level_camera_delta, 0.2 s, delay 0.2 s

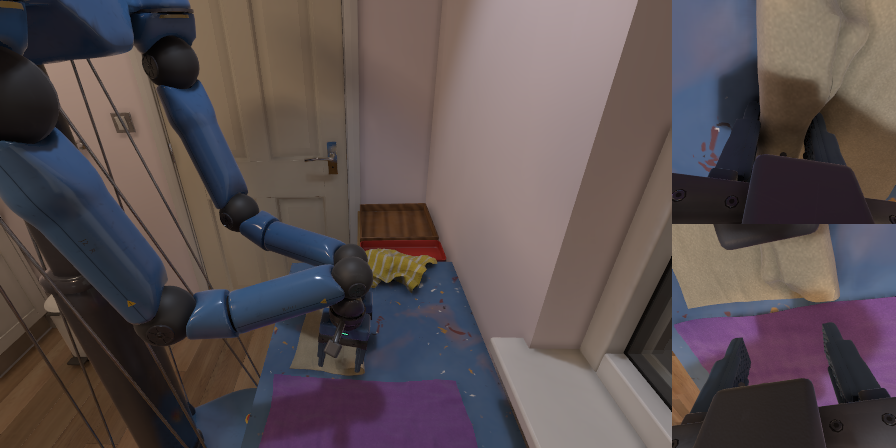R -21 612 509, -14 99 2, 98 14 -11, 66. L 12 668 634, 0 100 0, -99 0 12, 40. Base. Camera 1504, -2 48 87, 100 5 0

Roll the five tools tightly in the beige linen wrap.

R500500500 L503500500500500500492 B500500500
